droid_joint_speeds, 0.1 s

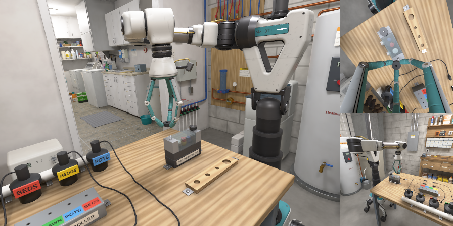R joints 100 47 -97 105 -85 88 -150, 476 -149 151, 0 0 -100, 89 46 0, 22, tips 0 -17 199, 16 9 199, -15 9 199. Torso joints 389. Base. Camera 858 274 365, -65 -70 -30, -71 70 -7

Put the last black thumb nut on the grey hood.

[0.00, -0.05, -0.01, -0.03, 0.00, 0.04, -0.03, 0.95, 0.000, 0.000, 0.000, 0.000, 0.000, 0.000, 0.000, 0.000, 0.000, 0.000, 0.000, 0.000, 0.00]
